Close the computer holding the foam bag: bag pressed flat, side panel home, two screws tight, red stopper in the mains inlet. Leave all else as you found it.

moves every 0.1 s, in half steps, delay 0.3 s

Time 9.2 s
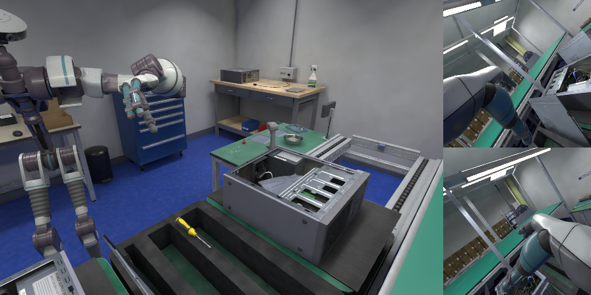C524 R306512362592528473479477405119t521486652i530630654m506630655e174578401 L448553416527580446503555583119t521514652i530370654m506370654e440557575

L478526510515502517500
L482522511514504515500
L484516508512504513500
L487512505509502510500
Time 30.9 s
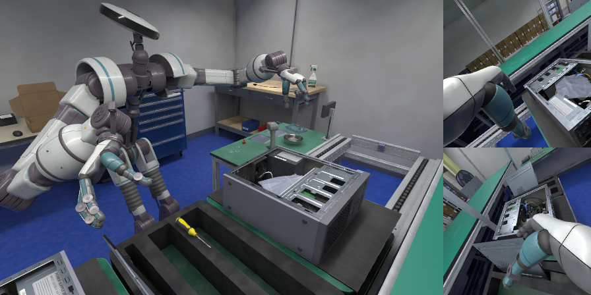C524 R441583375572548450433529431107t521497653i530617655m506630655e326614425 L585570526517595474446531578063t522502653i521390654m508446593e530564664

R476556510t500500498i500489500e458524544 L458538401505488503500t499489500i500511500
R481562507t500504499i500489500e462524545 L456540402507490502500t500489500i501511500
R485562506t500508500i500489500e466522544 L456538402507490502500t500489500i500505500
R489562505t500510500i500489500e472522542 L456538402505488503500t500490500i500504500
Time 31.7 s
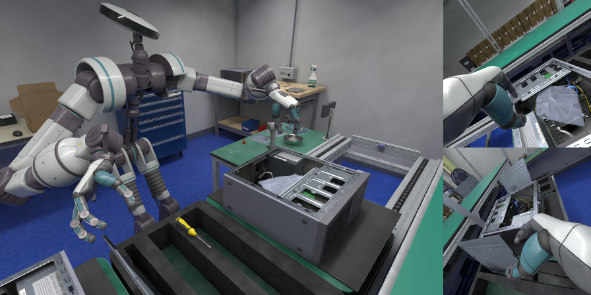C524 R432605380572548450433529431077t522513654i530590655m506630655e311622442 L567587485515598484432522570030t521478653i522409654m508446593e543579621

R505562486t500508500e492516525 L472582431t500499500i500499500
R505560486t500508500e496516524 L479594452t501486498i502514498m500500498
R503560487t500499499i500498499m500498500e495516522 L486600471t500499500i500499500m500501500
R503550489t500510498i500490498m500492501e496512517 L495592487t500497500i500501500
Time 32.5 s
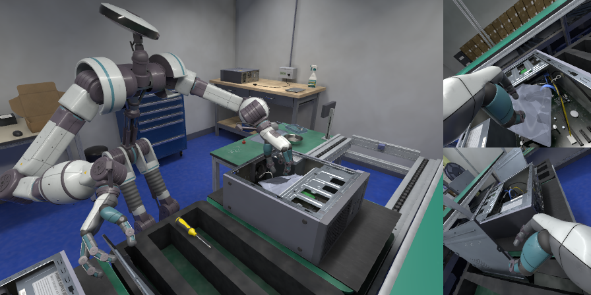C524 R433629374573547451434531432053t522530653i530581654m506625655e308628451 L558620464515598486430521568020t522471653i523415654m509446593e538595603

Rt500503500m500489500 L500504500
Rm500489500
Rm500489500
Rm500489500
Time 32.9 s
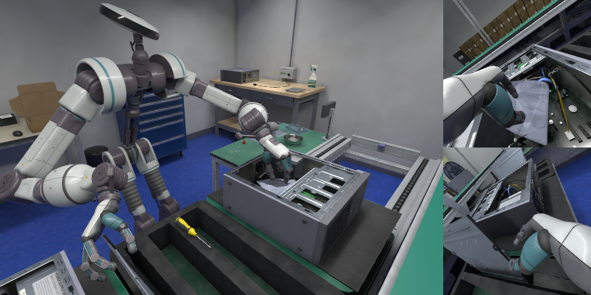C524 R433632374573547451434531432053t522528654i530587655m506617654e308629452 L558625464515598485430521568023t522472653i523411654m509446593e537598604

Rm500489500
Rm500489500
Rm500489500
Rm500489500 L500502500
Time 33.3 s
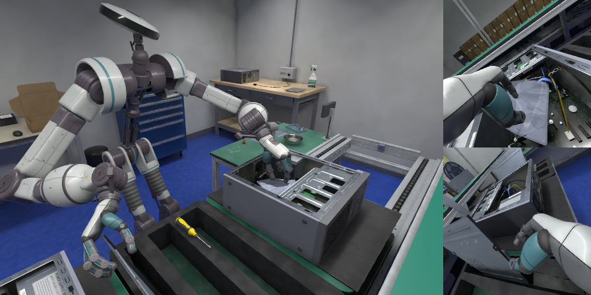C524 R433632374573547451434531432045t521529654i530587655m506603654e308629452 L558625464515598485430521568023t522472653i523411654m509446593e537598604

Rt501507498i500496499m500499499 L500504500
Rt502519495i500488497m500497499 L500508500
Rt500498500i500501500m500496500 L500510500
L500512500
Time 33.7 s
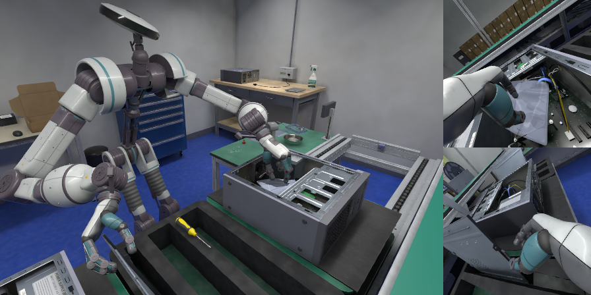C524 R433632374573547451434531432038t521531653i530586654m506591654e308629452 L558625464515598485430521568023t522472653i523411654m509446593e537598604

L500510500
L500510500
Rt500499500 L500510500
L500512500
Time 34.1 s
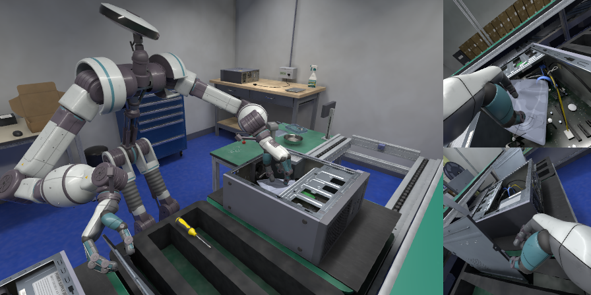C524 R433632374573547451434531432036t521530653i530586654m506587654e308629452 L558627464515598485430521568023t522472653i522411655m509446593e537599604

L500512500
L500500500t500501500
hold
Lt500502500
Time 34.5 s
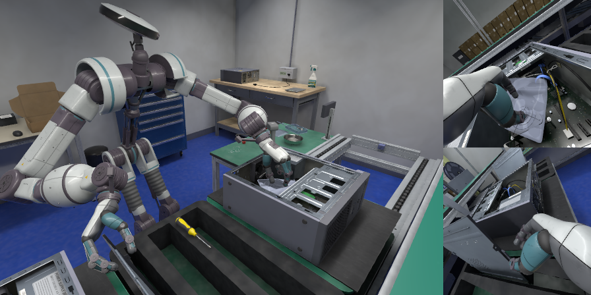C524 R433631374573547451434531432037t521529653i530587654m506587654e308629452 L558629464515598485430521568022t521471653i522411655m509446593e536600604

hold
hold
Lt500501501
L500496500t500500501i499501500
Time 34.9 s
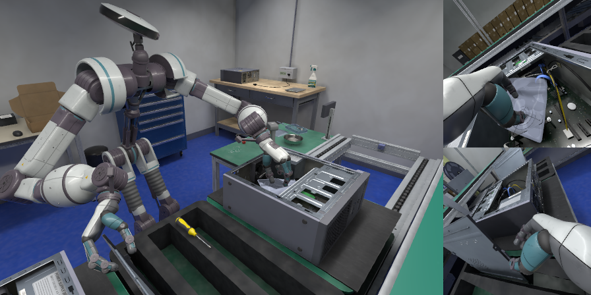C524 R433632374573547451434531432037t521529653i530587654m506587654e308629452 L558629464515598485430521568023t521472653i522411654m509446593e536600604

R503502497 L500476500t500494499i500506499m500500498
R507506496 L500452500500500498500t501489498i501511498m500501496
R513508493 L500422500t501491498i501508499
R514510490 L499404502498500499500t500505501i499495501m500500502e519458493
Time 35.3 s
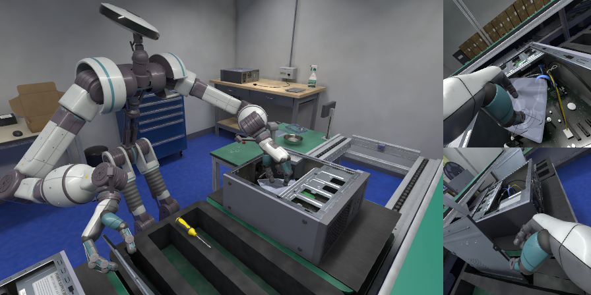C524 R434632373573547451434531432037t521529653i530587654m506587654e308629452 L558625464515598485430521568019t521470653i522414654m509446592e536599604

R516510490 L502394510497500497500m500500503e520450499
R516512492 L507398521497502497500e519452510
R516510492500502500500 L516414545498508499500m500499501e515458544
R516510490 L526432570498516499500m500499501e510462578
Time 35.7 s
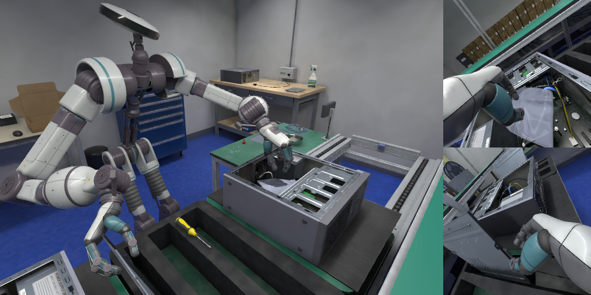C524 R436634371573547451434531432037t521529653i530587654m506587654e311630451 L558608465517597484430524568019t522469653i522414654m509446592e540592603

R516510492 L535444586498518499500t500501500e502464603
R516508492500500502500 L536452592496520499500e496464611
R516508490 L537456594496520499500e488462613
R514514490 L537458594496518499500e483464610
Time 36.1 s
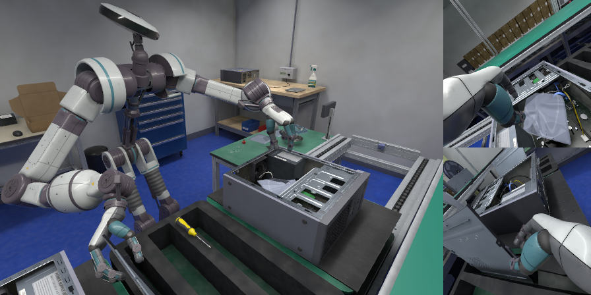C524 R440636369572548450433531432037t521529653i530587654m506587654e315632450 L563592477518596480437526573023t521472653i522411655m509446593e542583617

R516510490 L536456592496518499500e479460604
R514512490500502500500 L536460592498518500500
R515510488 L537456594496520499500
R516510490e517502494 L537456594496520499500
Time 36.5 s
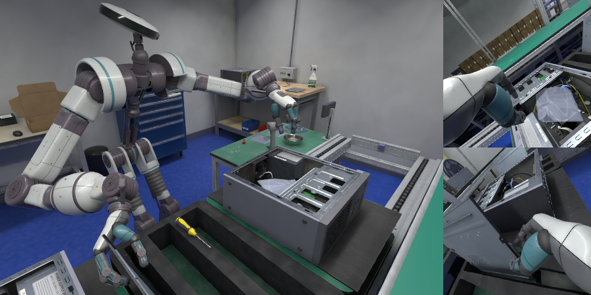C524 R443638367572548450433531432037t521529653i530587654m506587654e319633448 L570583497516596476448529580024t521473653i522411655m509446593e539575640

R516512490 L539458593496518499500
R513510488 L538456591496518501500
R512510491 L531466579498516500500
R510506491 L526472561498512500500
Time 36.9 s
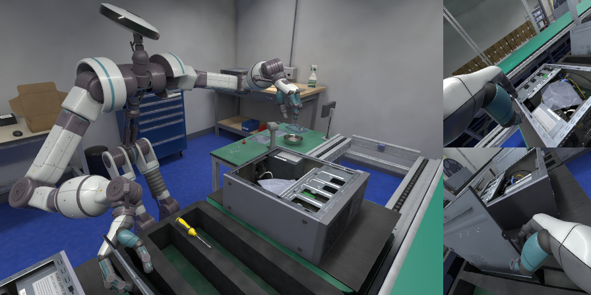C524 R446640365572548450432530433037t521529653i530587654m506587654e322634447 L577573516514595471460532586024t521473653i522411655m509446593e532567659

R507506494 L520482544498508500500
R505504495 L514486531498506500500
R501502498 L506492517
hold
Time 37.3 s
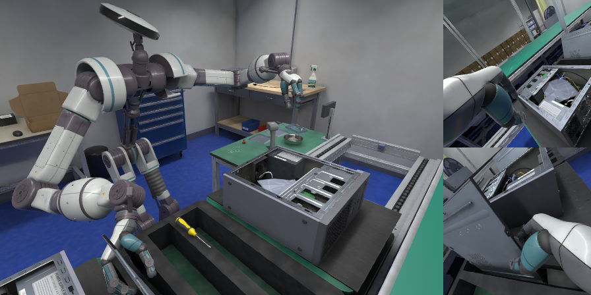C524 R449642363572548450432531433037t521529653i530587654m506587654e325635447 L582567530512594468469534589024t521473653i522411655m509446593e527562668

hold
hold
Rt500503500i500497500m500497500
Rt500505500i500496500m500496500
Ri500496500m500496500
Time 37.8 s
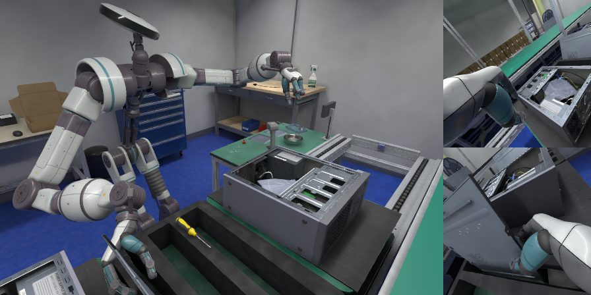C524 R449642363572548450432531433037t521529653i530587654m506587654e325636447 L583566532511594468470534589024t521473653i522411655m509446593e526562670

Rt500504500i500496500m500496500
Rt500504500i500496500m500496500
Ri500496500m500496500
Rt500504500i500496500m500496500
Rt500504500i500496500m500496500
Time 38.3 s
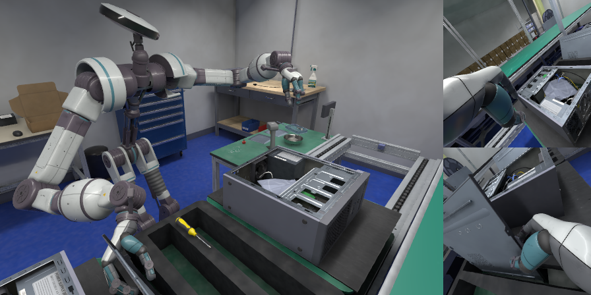C524 R449642363572548450432531433027t522535653i530582654m506582654e325636447 L583566532511594468470534589024t521473653i522411655m509446593e526562670

Rt500504500i500496500m500496500
Rt500504500i500496500m500495500
Rt500504500i500496500m500495500
Rt499504500i500495500m500495500
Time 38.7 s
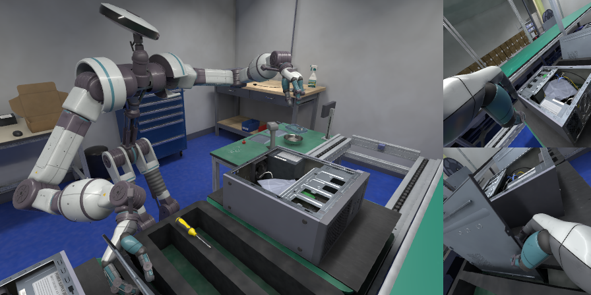C524 R449642363572548450432531433017t522539653i530577654m506577654e325636447 L583566532511594468470534589024t521473653i522411655m509446593e526562670

Rt499504500i500495500m500495500
Rt500504500i500495500m500495500
Rt500504500i500495500m500495500
Rt500504500i500495500m500496500
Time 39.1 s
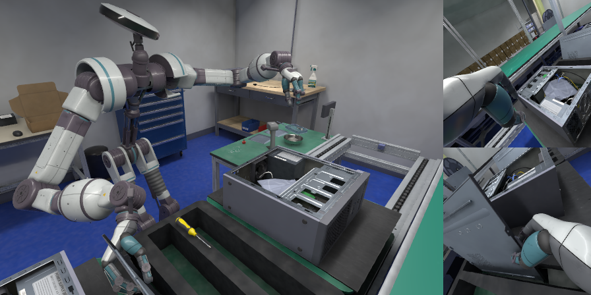C524 R449642363572548450432531433007t521544653i530572655m506571654e325636447 L583566532511594468470534589024t521473653i522411655m509446593e526562670

Rt500501500i500499500m500499500
Rt501513495i500492496m500496497
Rt503527489i499484492m501492495
Rt505535483i499477489m501488493
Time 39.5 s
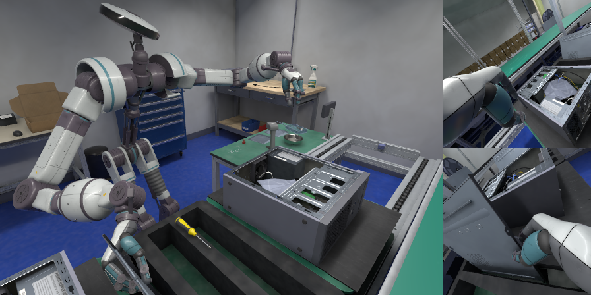C524 R449642363572548450432530433000t521547654i530567655m506567655e325635447 L583566532511594468470534589024t521473653i522411655m509446593e526562670

hold
R498498500m500488494
R499492502500500502500
R496482507501498506500
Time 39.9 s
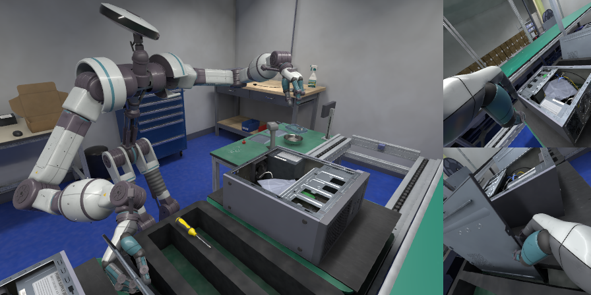C524 R449643363572548449432530433000t522550652i530566654m506566654e325636447 L583566532511594468470534589024t521473653i522411655m509446593e526562670

R495470512500496508500e493480481
R492456518501496510500e493474473
R491444523500496515500e498472468
R492428527501496520500e508468459
R504416522502494524500e527462445
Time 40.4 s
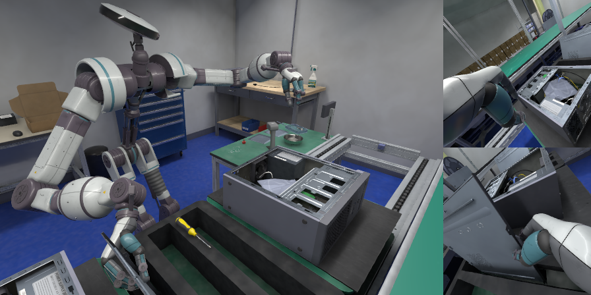C524 R448639364570552450431527432000t521550652i530566654m505566654e325633444 L583566531511594468470534589024t521473653i522411655m509446593e526562670

R517408510505494528500e558472444
R531406500507494527500
R538408494509496527500
R535420491510496522500
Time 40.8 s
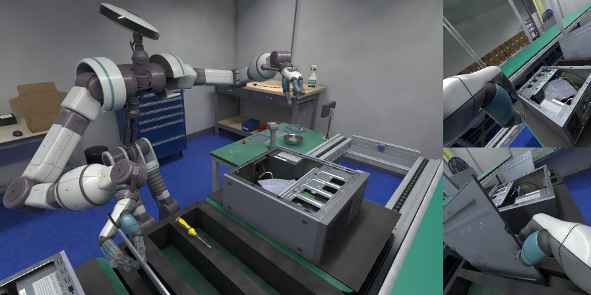C524 R447625369562563453430517431000t522550652i530566654m505565654e331627434 L583566532511594468470534589024t521473653i522411655m509446593e526562670

R530434490511496518500
R528442489510496514500e550440444
R529444491507496513500e515390424
R524452488507496511500e491360418
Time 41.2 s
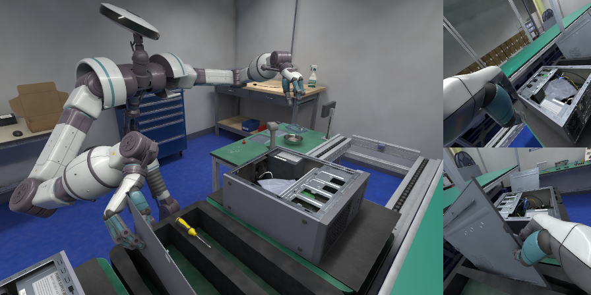C524 R454609367550576459429509430000t522550652i530567655m505565653e350620422 L583566531511594468470534589024t521473653i522411655m509446593e527562669

R517460487508498508500t503532485i499476488e491368432
R517466487510498508500e500390451
R519464487508496508500e508400461
R521464486508496508500e512406468
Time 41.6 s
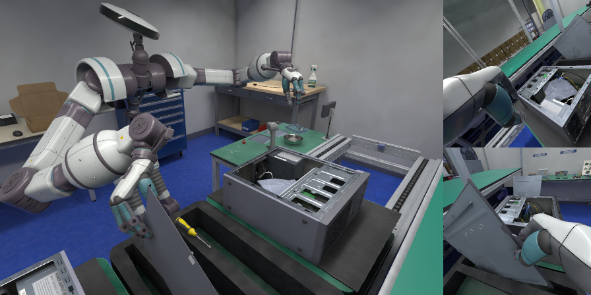C524 R459600365541584464429505430000t522550652i530567654m505565653e353595407 L583566532511594468470534589024t521473653i522411655m509446593e526562669

R526470487508498508500e522416474
R533470485508498508500e533420477
R537474484509498510500e541428481
R537474484507498511500e542430485
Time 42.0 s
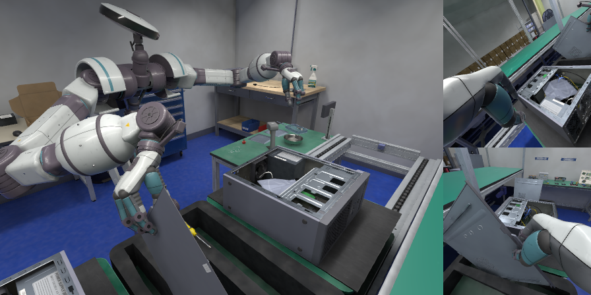C524 R464594362534589470429504430000t522550652i530566654m505565653e357576400 L583566532511594468470534589024t521473653i522411655m509446593e526562670

R535468485507498511500e538424488
R528460489507498511500e537418491
R523450492507498511500e533412493
R519446495505498511500e532412498
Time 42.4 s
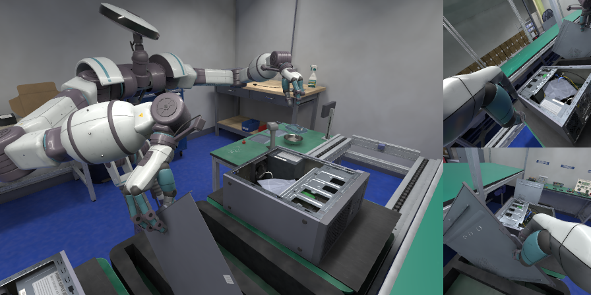C524 R471590358524594476429500430000t522550652i530566654m505565653e367561396 L583566531511594468470534589024t521473653i522411655m509446593e526562669

R517442496505498511500e532410502
R512434499505498513500e529402507
R506428500505498513500e528396511
R505422503506498515500e525398516
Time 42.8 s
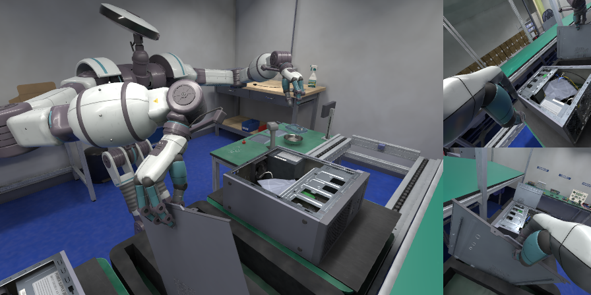C524 R475582356514597481430496429000t521550652i530566654m505566653e376542396 L583566531511594468470534589024t521473653i522411655m509446593e526562669

R503416503506498517500e533392523
R505408505507496521500e540382533 Le500496502
R514396513504492517500e538376542
R521388524499486513500e530382546
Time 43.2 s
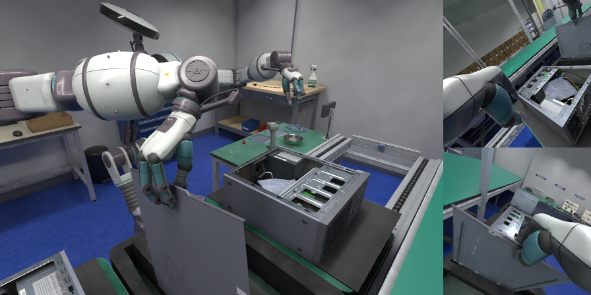C524 R476568356502599486431491428000t522550652i530566654m505566654e382521399 L583566531511594468470534589024t521473653i522411655m509446593e526562670

R525390533494480510500e516398545
R529396540493476506500e511426536
R537400548493472504500e507444529
R546412556492470502500e510458524
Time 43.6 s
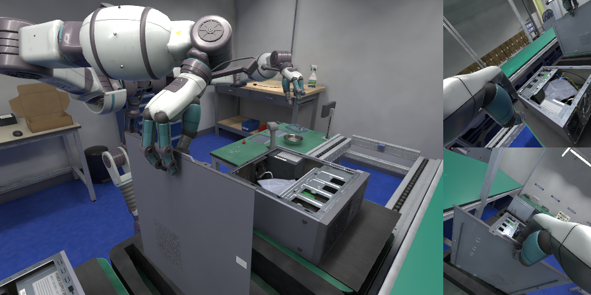C524 R479548359491599488438485423000t522550652i530566654m505566654e389497408 L583566531511594468470534589024t521473653i522411655m509446593e526561670

R552428565492468502500e510462524
R556446572494466501500e512468522
R559456578494464501500e511472520
R564462581494462500500e513474519
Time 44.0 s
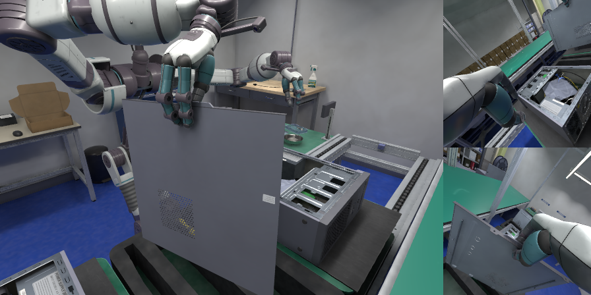C524 R488529369491598481456479413000t522550652i530566654m505566654e391487414 L583566531511594468470534589024t521473653i522411655m509446593e526561670

R568474580494462500500e521480519
R571476577496464499500e528482520
R579482573498466499500e536488520
R585488567498468499500
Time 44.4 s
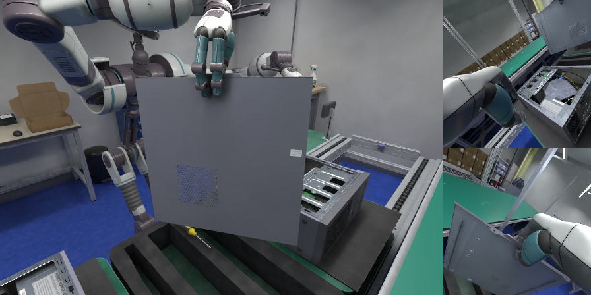C524 R501522384495597475481475405000t522550652i530566654m505566654e395482418 L583566532511594468470534589024t521473653i522411655m509446593e526561670

R589494564498468499500
R591494563498468499500
R590494561497468497500
R590496559497468497500
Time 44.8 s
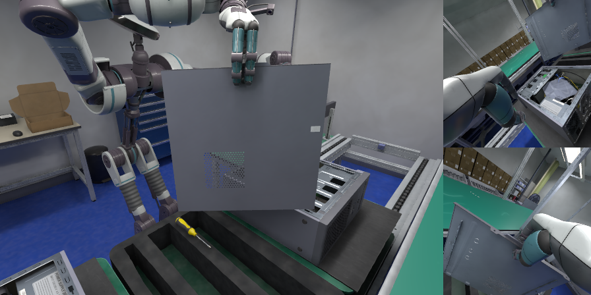C524 R518519399501596473505473404000t522550652i530566654m505566654e404481422 L583566532511594468470534589024t521473653i522411655m509446593e526561670

R590496559497468497500e553506521
R593496555497470497500e554504525
R596498552499470496500e556510525
R597500547499472496500e558514526
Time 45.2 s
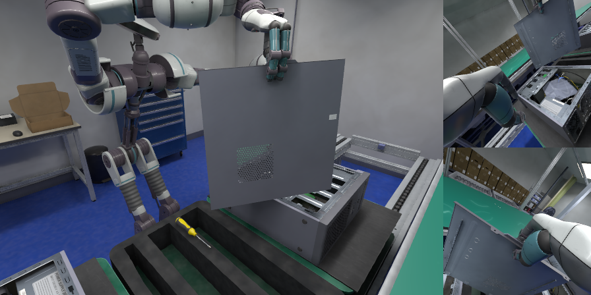C524 R538519412507596472527471408000t522550652i530566654m505566654e415482426 L583566532511594468470534589024t521473653i522411655m509446593e526561670

R598502543499472496500e561518528
R599498540499472496500e561520530
R593498540499472496500e557522529
R584500536499476496500e553520530
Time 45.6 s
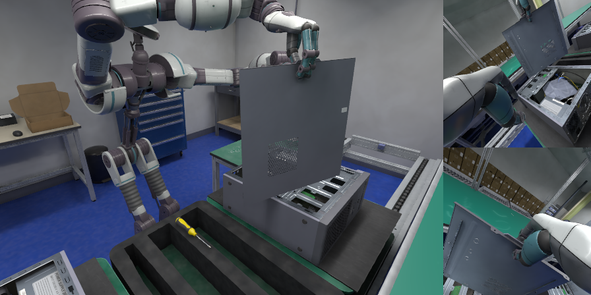C524 R559520422513596474545471416000t521550652i530566654m505566654e428485433 L583566532511594468470534589024t521473653i522411655m509446593e526561670

R572498531499478496500t502532485e548522525
R562494525499482496500e537518523
R551498520499486496500e530518519
R539498517499488496500e527514516
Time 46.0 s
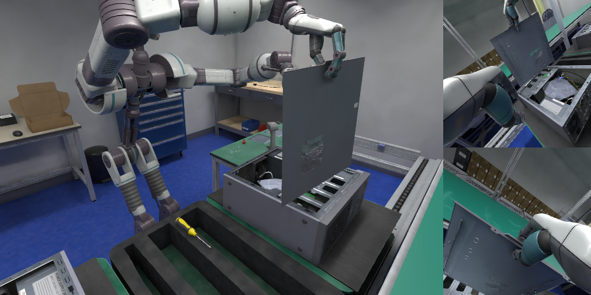C524 R578522431518596476560471426000t521550652i530566654m505566654e440490439 L583566532511594468470534589024t521473653i522411655m509446593e526561670

R527494509499492496500e515508511
R516494506499494496500e510504506
R507496502e505502503
hold
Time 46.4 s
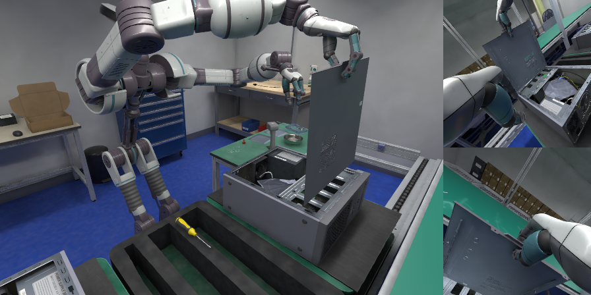C524 R589522435521595478567470433000t521550652i530566654m505566654e447493443 L583566532511594468470534589024t521473653i522411655m509446593e526561670

R497494503
hold
hold
Rt502531485i498476488m502487493
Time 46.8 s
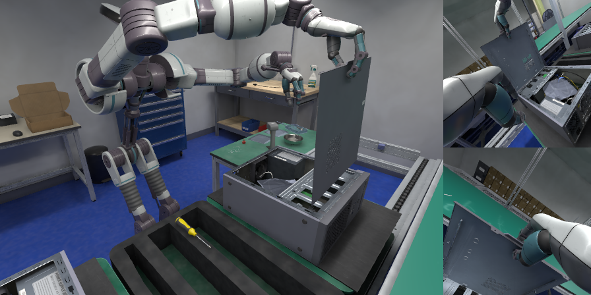C524 R591522435522595478568469434000t521550652i530566654m505566654e447493444 L583566532511594468470534589024t521473653i522411655m509446593e526561670

R498494500
hold
hold
R497492503
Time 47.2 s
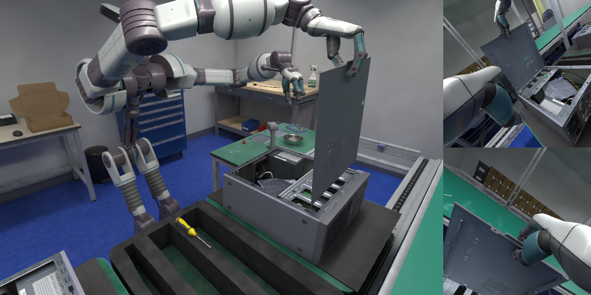C524 R591522436522595478568469434000t521550652i531566654m506566654e447493444 L583566532511594468470534589024t521473653i522411655m509446593e526561670

hold
hold
hold
R493498498502504500500
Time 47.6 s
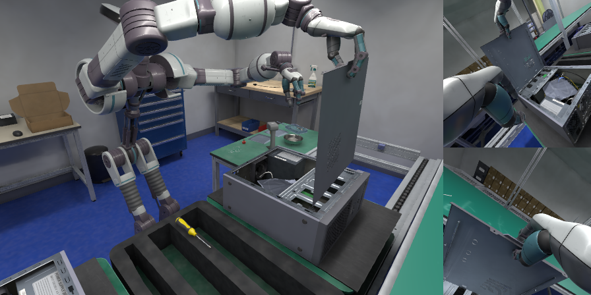C524 R591522436522595478568469434000t522550652i531565654m506566654e447493444 L583566532511594468470534589024t521473653i522411655m509446593e526561670

R491502496502510500500
R490504494500512498500
R493504496498510499500
hold
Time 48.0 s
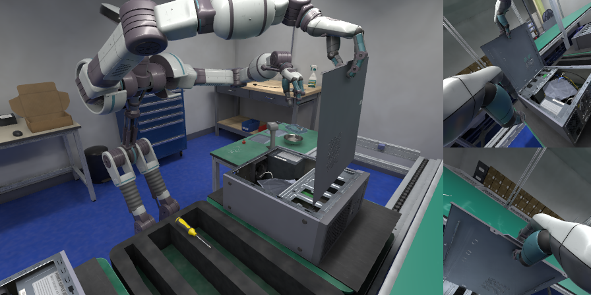C524 R590522435522595478567469432000t522550652i531565654m506567654e447493444 L583566532511594468470534589024t521473653i522411655m509446593e526561670

R496496501500502500500
hold
hold
Rt503532485
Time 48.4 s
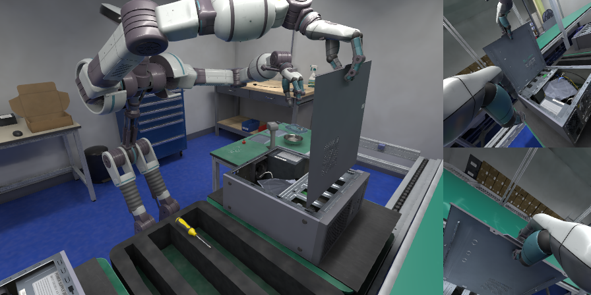C524 R590524434521595476563469429000t522550652i531565654m506567654e448493444 L583566532511594468470534589024t521473653i522411655m509446593e526561670

R499496502
R499498502
R498502500
R496504501
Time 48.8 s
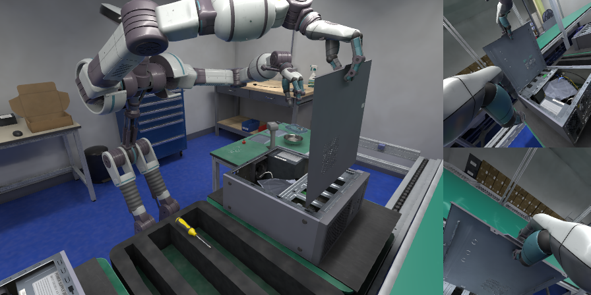C524 R589524434520595477563469429000t522550652i531565654m506567654e448493444 L583566532511594468470534589024t521473653i522411655m509446593e526561670

R496506501
R497504503
R498504500
R498506500
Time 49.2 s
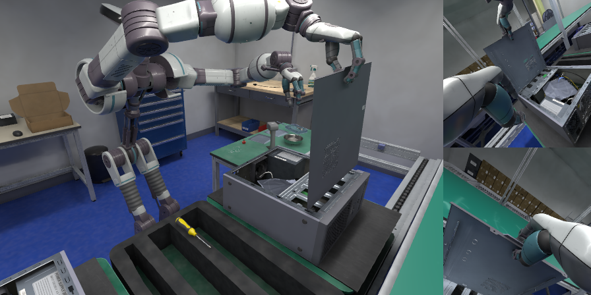C524 R589526434520595477563469429000t522550652i531565654m506567654e448494444 L583566532511594468470534589024t521473653i522411655m509446593e526561670

R498508500e498498499
R498508500e500496500
R498494500e500502498
R498494500e503506497
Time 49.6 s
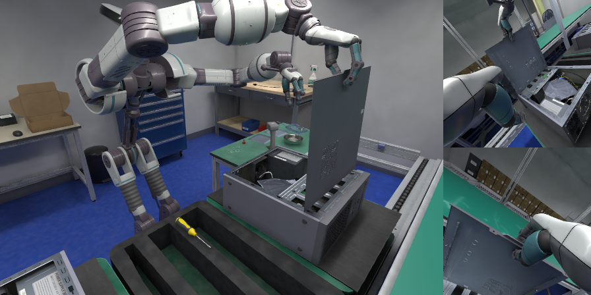C524 R589528434520595476563469429000t522550652i531565654m506566654e448495443 L583566532511594468470534589024t521473653i522411655m509446593e526561670

Re499504496
hold
hold
hold
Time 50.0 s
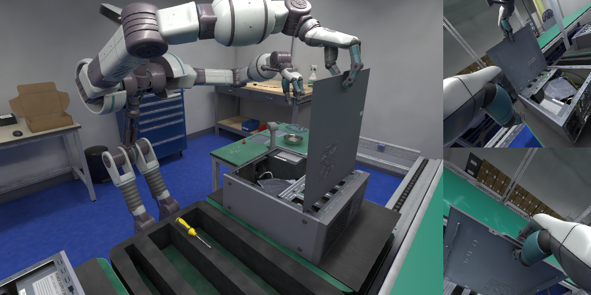C524 R589529434520595476563469429000t522550652i531565654m506566654e448495443 L583566532511594468470534589024t521473653i522411655m509446593e526561670

hold
hold
hold
hold
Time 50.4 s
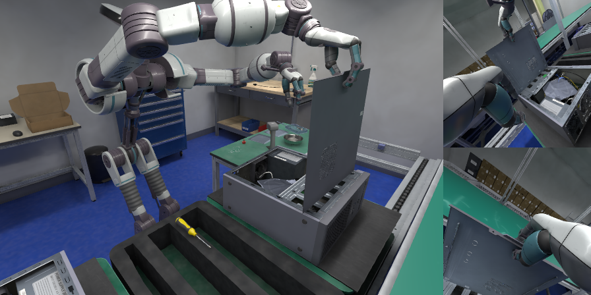C524 R589529434520595476563469429000t522550652i531565654m506566654e448495443 L583566532511594468470534589024t521473653i522411655m509446593e526561670

hold
Re503508495
Re506534484
Rt504532485i497476487e509552477
Re513558478
Re517554485
